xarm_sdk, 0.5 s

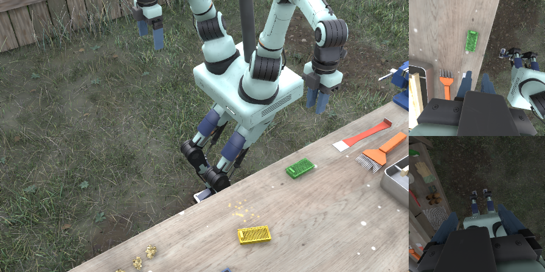R 297 17 245, 0 0 -100, 0 -100 0, 94. L 53 528 195, 3 2 -100, 4 -100 -2, 25. Camera 838 1157 967, -40 -61 -68, -83 55 -1
right.set_servo_cartesian([296.9, 17.1, 244.8, 180.0, 0.0, 0.0])
right.set_gripper_position(850)
left.set_servo_cartesian([52.6, 528.0, 195.3, -178.9, -1.6, 2.4])
left.set_gripper_position(227)

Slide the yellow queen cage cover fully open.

left.set_servo_cartesian([153.6, 563.1, 179.0, -173.2, -18.0, 22.7])
left.set_gripper_position(136)
